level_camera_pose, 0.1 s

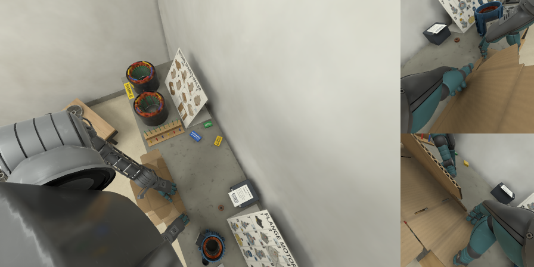R -124 1043 -119, 1 100 0, 72 -1 70, 80, tips 15 -1 125, 21 94 125, 4 94 126, -12 95 122. L -209 1003 42, -27 95 -15, -96 -26 10, 0, tips 65 -96 80, 23 -80 105, 4 -84 111, -13 -78 106. Base. Head 55 69. Camera 1060, 0 93 36, 100 0 0
R469761220501600500572499570080t500500500i500500500m500500500r500500500 L448751261473595485404474510000t500500500i500500500m500500500r500500500 B500500500 E500500

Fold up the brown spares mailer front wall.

R470762220500600499572501570084m499510501 L447754260473595485404474510000t500501500m501500500r500499500
